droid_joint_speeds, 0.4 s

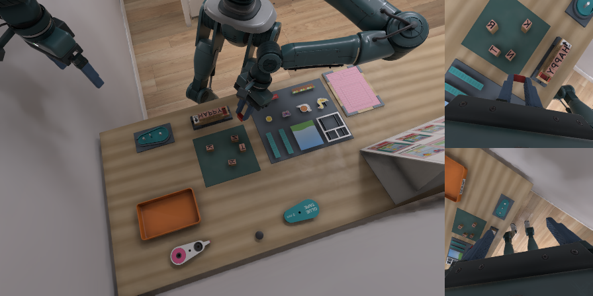R joints 93 12 -62 58 77 -115 44, 567 -103 1104, 0 0 -100, 0 -100 0, 110. L joints 54 75 -73 137 -124 68 43, 363 244 882, 35 -13 -93, -37 -93 0, 23. Torso joints 390. Base. Camera 707 397 1532, -30 -22 -93, -50 87 -4

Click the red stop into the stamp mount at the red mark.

[0.00, 0.00, 0.00, 0.00, 0.00, 0.00, 0.00, 0.00, 0.00, -0.38, -0.08, -0.01, 0.02, 0.03, -0.55, 0.87, 0.001, 0.000, 0.000, 0.000]
